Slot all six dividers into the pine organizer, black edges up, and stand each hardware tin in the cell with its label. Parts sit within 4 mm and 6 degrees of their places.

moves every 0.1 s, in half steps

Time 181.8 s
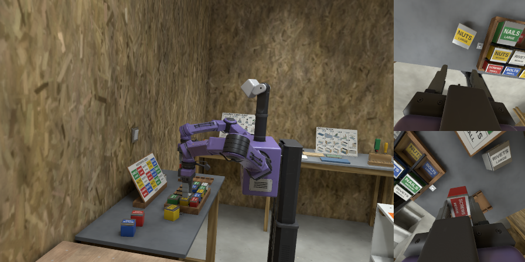C509 R485636753500600500423500564044e554575799 L494638625500600500523500597056e540563558

R536490333498464499500e431462445
R536492331498464499500e424460432
R536492331498464499500e420460422
R535492330498464499500e419462410
R534492332500464500500e420466402
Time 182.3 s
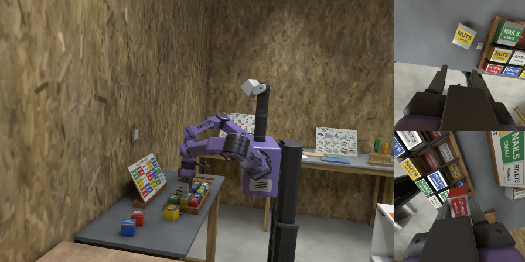C509 R492634721501600501410500544044e539568786 L494638625500600500523500597056e540563558

R533498338498466499500e425474398
R531508353497468501500e433484399
R525534383497476501500e442504417
R519560418497482501500
R511570454
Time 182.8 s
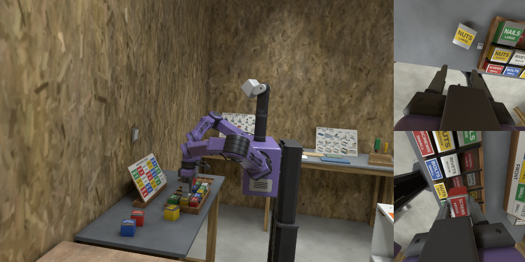C509 R497636693500600501403500524044e526565768 L494638625500600500523500597056e540563558

R504564478
R502544492
R502526496
R501510498
hold
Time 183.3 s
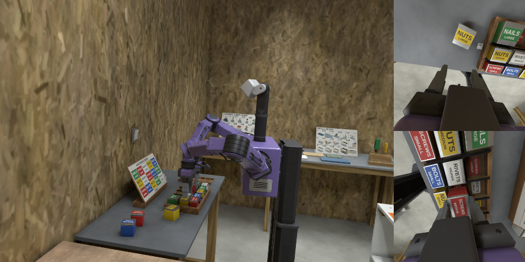C509 R498647689500600500402500521044e523569766 L494638625500600500523500597056e540563558

hold
hold
R500504500
R500512500503500499500
R501522498
R500532500e489520495
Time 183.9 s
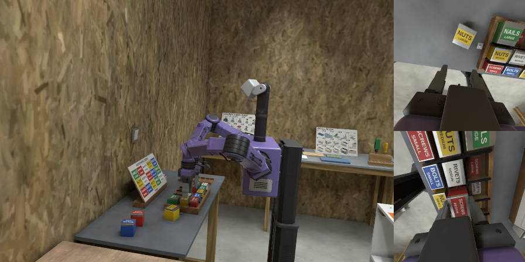C509 R498648689501600501402500521044e522569765 L494638625500600500523500597056e540563558

R500538500
R502538501500500500508
R502534501
R502530501
R500522500
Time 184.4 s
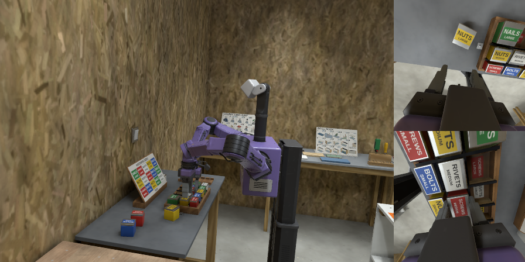C509 R498656689501600501402501521045e520573764 L494638625500600500523500597056e540563558

R500516500
R500510500
hold
hold
hold
R500500500500500500510
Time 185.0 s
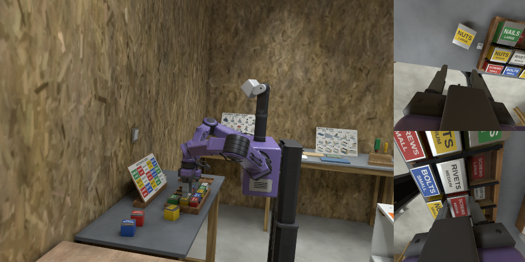C509 R498658689501600501402501521045e520574764 L494638625500600500523500597056e540563558

hold
hold
R505494498
R507486499
R505474498500498500492
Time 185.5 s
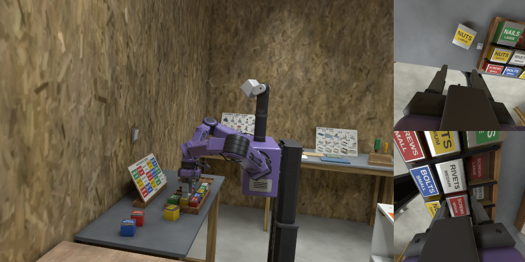C509 R498657689501600501402500521054e520574764 L494638625500600500523500597056e540563558

R504468500
R500462500e508484506
R498460504e510486511
R494470526498502499500e517494530
R488484552496504500500e527504555
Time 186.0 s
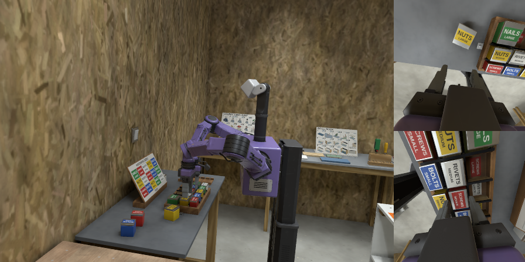C509 R498650689500600501402500520046e522571766 L494638625500600500523500597056e540563558

R481496595493506501500e546516589
R472502628492506503529e565528613
R467504653490508502500e584538625
R460506663490508502500e594544618
R446506663490510502500e593546602
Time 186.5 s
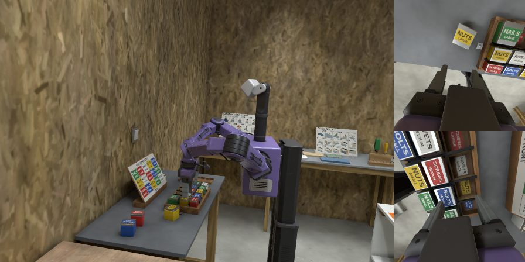C509 R492650713499600495403500525075e535576786 L494638625500600500523500597056e540563558

R431506658489510504500e580544578
R410506647489510504500e555538551
R392508637489510504500e527532526
R374506624489510504500e495524502
R363506610489510504500e468518483
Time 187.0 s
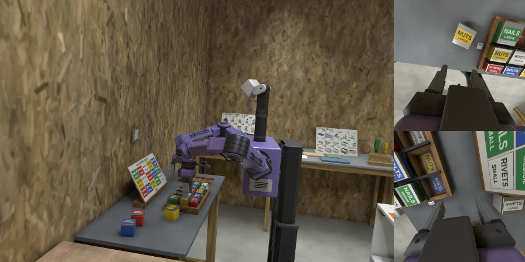C509 R478651739497599487405501530075e545583796 L494638625500600500523500597056e540563558

R359504596491508505500e451516468
R364504586493508505500e440518458
R386502567493506505500e447518459
R414502550e453518464
R447500528
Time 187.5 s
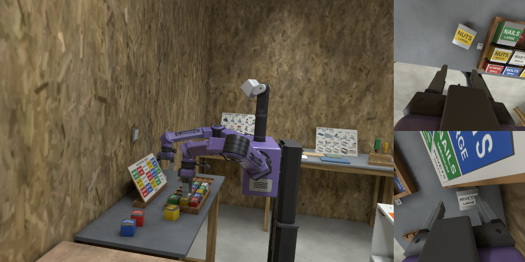C509 R451652758494598481406501535075e535587790 L494638625500600500523500597056e540563558

R472500513498502504500
hold
hold
hold
hold
R501498498
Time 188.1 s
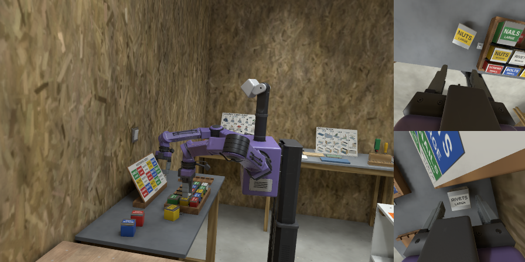C509 R448652759492598480407500536075e533588788 L494638625500600500523500597056e540563558

hold
R501512498
R497536496500498500500
R497548496
R496544498
R498526499
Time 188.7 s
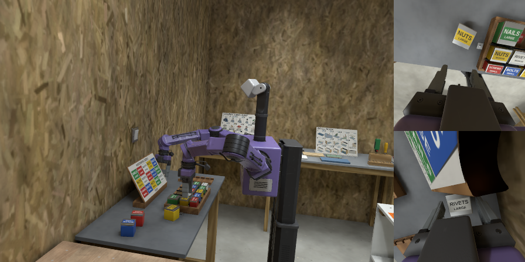C509 R447658759493598480406500535075e532590787 L494638625500600500523500597056e540563558

R500514500
R500504500500500500471
R500502500
hold
hold
R503488499
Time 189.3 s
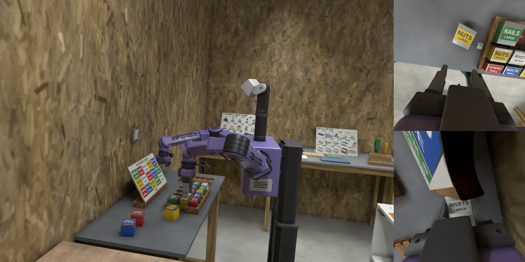C509 R447659759493598480406500535054e532590787 L494638625500600500523500597056e540563558

R507462499500502500500
R529440494500510500500
R566430487500522500500
R600436468500540500500e584464560
R625450442500558500500e594474563
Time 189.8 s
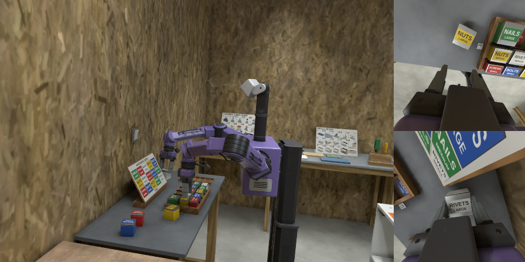C509 R455650757490598481410500544055e539585793 L494638625500600500523500597056e540563558

R623464410500572500500
R605472377499582497500
R582474351499588497500
R561476336498590499500e455436450
R548476330498592499500e434424424
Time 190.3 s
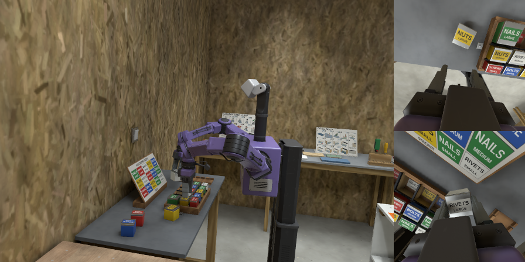C509 R475643731482598490451500587055e546577795 L494638625500600500523500597056e540563558

R542476329500590500500e422416398
R541476331498588499500e423408374
R540480333499586502500e429410355
R536492351499578502500e444424358
R530506381499562502500
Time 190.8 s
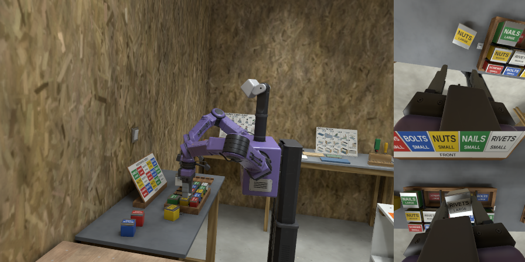C509 R482640700479598502507499600055e531560772 L494638625500600500523500597056e540563558

R520520421497542501500
R512534457497524501500
R504534482
R500526496
R501514498
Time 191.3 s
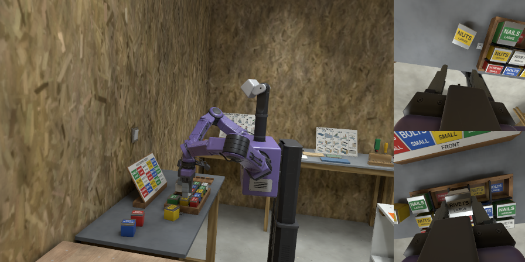C509 R484646692480598504521500598055e526557760 L494638625500600500523500597056e540563558

hold
hold
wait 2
R497504501501500498500
R497512501
R497524501e489516499
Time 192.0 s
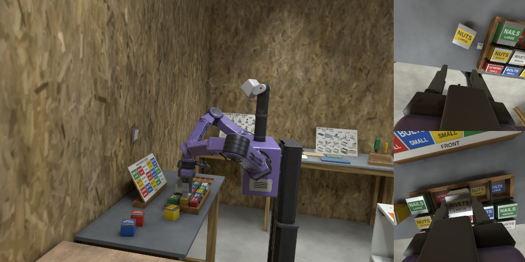C509 R483647692480598504521500598055e526558759 L494638625500600500523500597056e540563558

R499532502
R497536501
R497536501500500500508
R497534501
R498530499
